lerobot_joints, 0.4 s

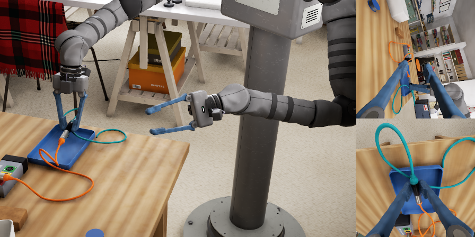R joints 62 22 -61 54 -145 89 144, 717 -201 797, 20 13 -97, -57 82 -1, 18. L joints 16 30 -38 109 -2 -29 -65, 634 93 916, 90 -42 -13, -8 -45 89, 40. Camera 1504 1046 1689, -61 -60 -51, -72 70 4
{"right_j1.pos": 62.4, "right_j2.pos": 21.9, "right_j3.pos": -61.3, "right_j4.pos": 53.5, "right_j5.pos": -144.6, "right_j6.pos": 88.6, "right_j7.pos": 144.4, "right_grip.pos": 14, "left_j1.pos": 16.4, "left_j2.pos": 30.5, "left_j3.pos": -38.1, "left_j4.pos": 108.6, "left_j5.pos": -2.0, "left_j6.pos": -29.1, "left_j7.pos": -65.1, "left_grip.pos": 32}

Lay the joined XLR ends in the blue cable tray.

{"right_j1.pos": 63.1, "right_j2.pos": 19.9, "right_j3.pos": -62.8, "right_j4.pos": 49.0, "right_j5.pos": -144.4, "right_j6.pos": 89.9, "right_j7.pos": 142.3, "right_grip.pos": 0, "left_j1.pos": 16.4, "left_j2.pos": 30.4, "left_j3.pos": -38.1, "left_j4.pos": 108.6, "left_j5.pos": -2.0, "left_j6.pos": -29.2, "left_j7.pos": -65.1, "left_grip.pos": 32}
